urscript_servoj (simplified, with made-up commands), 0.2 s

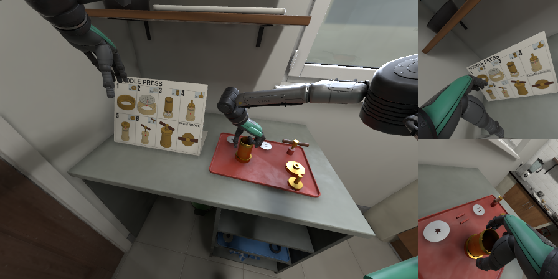R joints 120 35 -122 88 -95 99 -39, 548 -268 82, 0 1 -100, -7 -100 -1, 71, tips 15 4 124, 24 90 125, 6 90 126, -10 40 66, -21 39 59. L joints 104 35 -60 90 63 -98 46, 589 138 318, 0 0 -100, -100 0 0, 96, tips 15 12 123, 21 -106 124, 4 -106 125, -13 -107 122, -28 -104 102. Torso joints 209. Base. Camera 162 -19 449, 75 -18 -63, -21 -98 4
right: servoj([2.0887, 0.6132, -2.1357, 1.5419, -1.6566, 1.7351, -0.6731])
right: rq_move(67)
right: set_thumb([0.015, 0.004, 0.124])
right: set_index([0.024, 0.090, 0.125])
right: set_middle([0.006, 0.090, 0.126])
right: set_ring([-0.010, 0.040, 0.066])
right: set_little([-0.021, 0.039, 0.059])
left: servoj([1.8083, 0.6178, -1.0497, 1.5763, 1.1078, -1.7182, 0.8013])
left: rq_move(0)
left: set_thumb([0.015, 0.012, 0.123])
left: set_index([0.021, -0.106, 0.124])
left: set_middle([0.004, -0.106, 0.125])
left: set_ring([-0.013, -0.107, 0.122])
left: set_little([-0.028, -0.104, 0.102])
set_torso([0.209])
set_base([0.000, 0.000, 0.0000])

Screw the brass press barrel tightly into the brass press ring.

right: servoj([2.1855, 0.7387, -2.2017, 1.7747, -1.8496, 1.5423, -0.9805])
right: rq_move(68)
right: set_middle([0.006, 0.089, 0.126])
right: set_ring([-0.010, 0.041, 0.066])
right: set_little([-0.021, 0.039, 0.060])
left: servoj([1.8118, 0.6165, -1.0488, 1.5758, 1.1078, -1.7209, 0.8013])
set_torso([0.208])
set_base([0.000, 0.000, -0.0003])
